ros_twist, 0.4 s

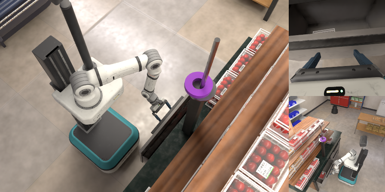R 395 324 223, 70 1 -71, 0 -100 0, 110. Camera 799 -316 2032, -30 33 -90, 77 63 -3

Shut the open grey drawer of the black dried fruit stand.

twist: {linear: {x: 0.106, y: 0.001, z: 0.000}, angular: {x: 0.00, y: 0.00, z: 0.00}}
gripper: {position: 0.110}
